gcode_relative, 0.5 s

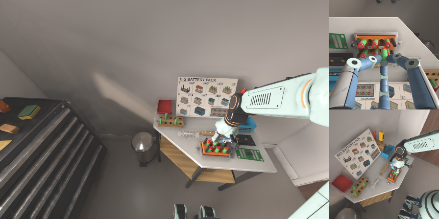R 358 -42 161, 1 1 -100, 50 87 2, 13, tips 0 -15 146, 13 7 146, -13 7 146. Base. Camera 53 215 682, 69 5 -72, 7 -100 0

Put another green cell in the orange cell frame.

G91 G1 X-6.6 Y-6.6 Z-48.4 A0.0 B0.0 C0.0 S0.0
